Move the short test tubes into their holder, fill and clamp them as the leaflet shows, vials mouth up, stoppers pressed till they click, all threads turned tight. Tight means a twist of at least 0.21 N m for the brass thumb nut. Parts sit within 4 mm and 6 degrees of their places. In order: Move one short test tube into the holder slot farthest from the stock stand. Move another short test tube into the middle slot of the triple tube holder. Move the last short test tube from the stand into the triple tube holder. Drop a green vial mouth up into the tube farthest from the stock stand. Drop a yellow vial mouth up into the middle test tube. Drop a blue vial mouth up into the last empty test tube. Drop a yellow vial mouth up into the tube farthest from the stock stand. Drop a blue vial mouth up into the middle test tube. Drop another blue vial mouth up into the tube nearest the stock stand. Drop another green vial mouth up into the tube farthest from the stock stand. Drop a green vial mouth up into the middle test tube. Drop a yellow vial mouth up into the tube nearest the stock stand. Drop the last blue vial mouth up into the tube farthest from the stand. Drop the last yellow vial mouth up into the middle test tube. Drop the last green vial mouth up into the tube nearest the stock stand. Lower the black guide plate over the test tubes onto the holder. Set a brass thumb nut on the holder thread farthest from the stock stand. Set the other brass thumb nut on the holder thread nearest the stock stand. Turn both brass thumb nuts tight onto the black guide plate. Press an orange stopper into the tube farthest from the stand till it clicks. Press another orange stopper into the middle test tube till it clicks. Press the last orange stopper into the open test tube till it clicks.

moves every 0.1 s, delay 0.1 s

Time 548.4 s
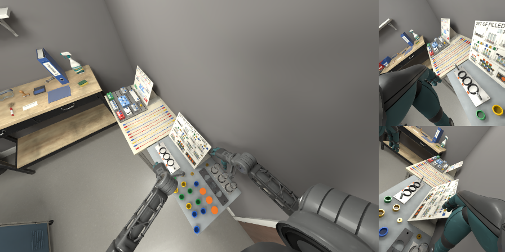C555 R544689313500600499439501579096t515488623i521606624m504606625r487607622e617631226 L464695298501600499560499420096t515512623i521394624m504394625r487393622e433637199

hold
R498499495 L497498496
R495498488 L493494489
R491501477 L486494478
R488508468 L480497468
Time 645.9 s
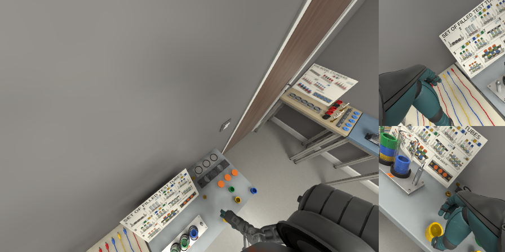C556 R560751239500600499426501567049t515515624i524579626m506579625r490540566e625627242 L438704162501600500560499420096t515512623i521394624m504394625r487393622e405581122

hold
hold
R500505500
R500511500
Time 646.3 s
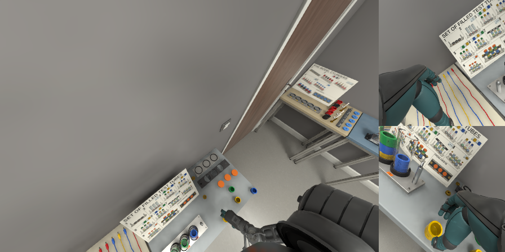C556 R561751239500600499426501567049t515515624i524579626m506579625r490540566e625627242 L438704162501600500560499420096t515512623i521394624m504394625r487393622e405581122

R499515499
R499516499t500505500i500494500m500495500
R500512500
R500507501t500505500i500494500m500495500
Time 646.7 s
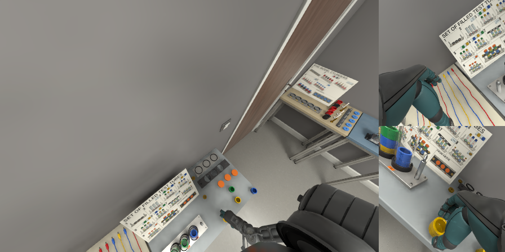C556 R561758239500600499426501567044t515517624i524576626m506576625r490540566e621631242 L438704162501600500560499420096t515512623i521394624m504394625r487393622e405581122

Rt500504500i500494500m500495500
Rt500504500i500494500m500495500
Rt500499500i500498500m500495500
Rt501503499i499498499m500499499
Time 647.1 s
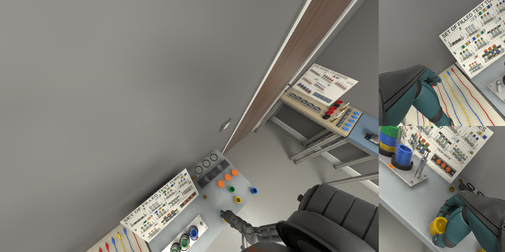C556 R561759239500600499426501567035t515520625i524570626m506571625r490540566e620632242 L438704162501600500560499420096t515512623i521394624m504394625r487393622e405581122

Rt501509499i499496499m500498499r500500499
R500499500t501514498i499494499m500497499r500500497
R498491499m500496499
R495482498t501512497i499492498m500494498r500500497
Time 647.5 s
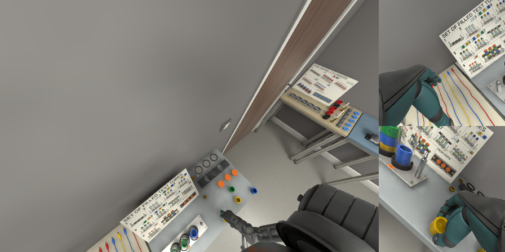C556 R561758239500600499426501567034t515522624i524570626m506571625r490540564e620632242 L438704162501600500560499420096t515512623i521394624m504394625r487393622e405581122

R486475495r500500497
R474470493t501512497r500500497
R465468490t501513498r500500497
R461468488t501514498r500501497
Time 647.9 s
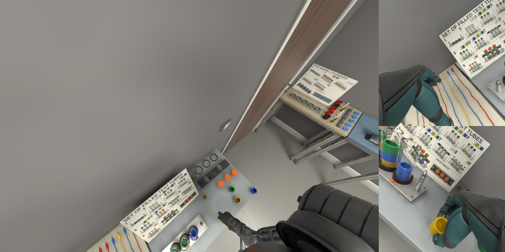C556 R553747236501600499426501567033t515521624i524569625m506570625r490540560e624628240 L438704162501600500560499420096t515512623i521394624m504394625r487393622e405581122

R459468487e497502491
R459467487t501514497r500501498
R459467489
R459468487
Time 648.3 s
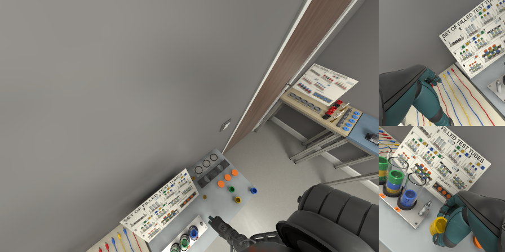C556 R535733231501600499426501567033t515521624i524569625m506570625r490541557e623628235 L438704162501600500560499420096t515512623i521394624m504394625r487393622e405581122

R458471487i499492498r500501499
R457476487
R458485488e475515486
R462494488
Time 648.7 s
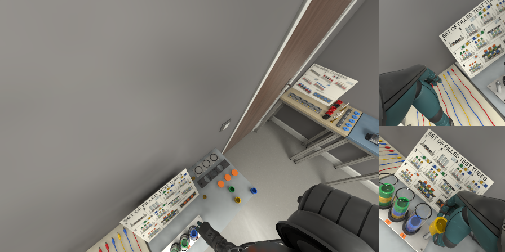C556 R517721226500600499426501567033t515521624i524569625m506570625r490542556e617632228 L438704162501600500560499420096t515512623i521394624m504394625r487393622e405581122

R471500492
R481502494
R491502497
hold
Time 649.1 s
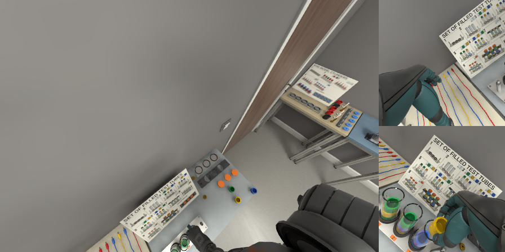C556 R506721222500600500426501567033t515521624i524569625m506570625r490542556e607637224 L438704162501600500560499420096t515512623i521394624m504394625r487393622e405581122

hold
hold
hold
R500505500499500500500
R500510500
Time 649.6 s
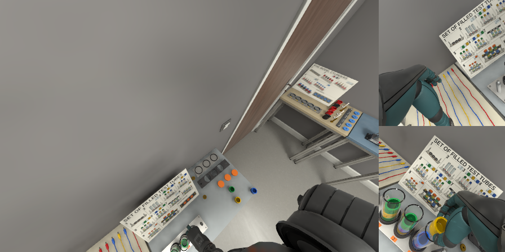C556 R506722222500600499426501567033t515521624i524569625m506570625r490542556e607637224 L438704162501600500560499420096t515512623i521394624m504394625r487393622e405581122

R499511500
R500509500t501511498i499494499m500496499r500501500
R500507500t500504500i500498500m500498500
R500505500t500499500i500501500m500501500r500499500
